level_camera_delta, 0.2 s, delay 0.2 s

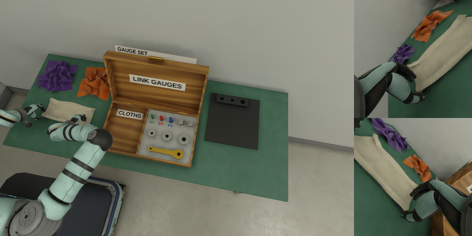R -522 1061 374, 0 100 0, 19 0 98, 40, tips 13 13 104, 18 66 105, 3 66 105. L -754 1061 433, 0 100 0, -19 0 -98, 40, tips 12 -13 105, 18 -66 105, 3 -66 105. Base. Camera 1107, 0 93 36, 100 0 0

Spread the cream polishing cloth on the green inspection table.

R501529504500500500501t500499500i500500500m500500500 L502530507500500500501t500501500i500500500m500500500 B500500500
